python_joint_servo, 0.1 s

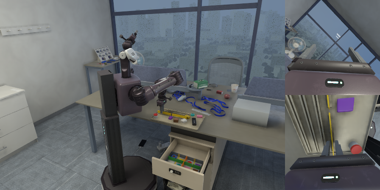R joints 108 2 -112 101 -65 13 63, 385 52 345, 0 0 -100, -81 -59 0, 16. L joints 78 57 -1 133 -2 -108 57, 295 442 998, 56 77 30, 46 -60 65, 110. Torso joints 595. Base. Camera -390 -1376 1179, 35 86 -38, 92 -40 -5
right.servo_j([1.880, 0.028, -1.963, 1.768, -1.140, 0.223, 1.098])
right.gripper.move(0.016)
left.servo_j([1.360, 0.997, -0.009, 2.322, -0.041, -1.893, 0.987])
left.gripper.move(0.110)
torso.move(0.595)
base.move(0.000, 0.000, 0.000)

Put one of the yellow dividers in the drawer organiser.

right.servo_j([1.870, 0.024, -1.970, 1.764, -1.134, 0.213, 1.097])
